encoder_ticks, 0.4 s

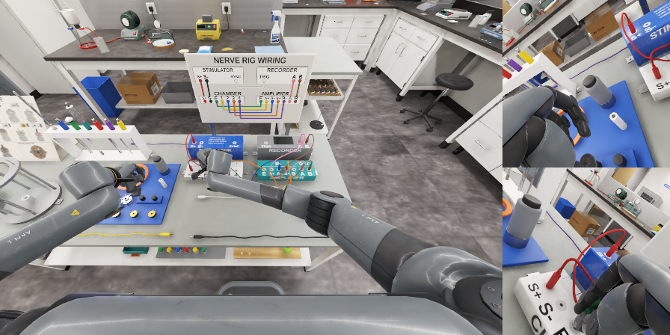R joints 48 4 -69 65 10 -42 58, 596 202 64, 13 18 -98, 85 49 20, 0, tips 18 41 123, 24 58 127, 6 40 120, -14 43 56. L joints -25 77 -5 132 28 -58 68, 447 390 144, -1 0 -100, -95 -33 1, 9, tips 18 -28 108, 25 -64 109, 6 -44 75, -13 -40 67. Torso joints 717. Base. Head 0 52. Camera 122 -1 665, 62 0 -79, 0 -100 0
2595,2091,1268,2791,2160,1568,2703,0,18,41,123,24,58,127,6,40,120,-14,43,56,1768,2930,1994,3546,2369,1385,2825,9,18,-28,108,25,-64,109,6,-44,75,-13,-40,67,717,0,0,2048,2048,2639

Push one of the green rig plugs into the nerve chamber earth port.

2589,2077,1260,2749,2156,1593,2705,0,21,69,110,22,35,118,6,35,116,-13,43,56,1777,2931,1988,3540,2374,1385,2823,9,18,-28,108,26,-64,109,6,-44,75,-13,-40,67,716,0,0,2048,2048,2639
